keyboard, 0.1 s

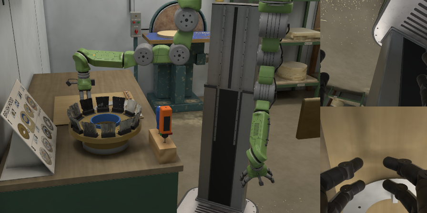R -377 666 1674, 0 100 1, -26 -1 97, 26, tips 18 -21 146, 18 21 146, -18 21 147, -18 -21 146. L 504 982 1472, 23 84 48, -97 24 6, 126, tips 18 74 147, 18 -74 147, -18 -74 147, -18 74 147. Base. Camera 1577, 1 37 93, 100 -2 0

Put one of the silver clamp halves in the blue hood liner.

R> d1 r1 w1 L> d1 w1 B -20 8 0.0
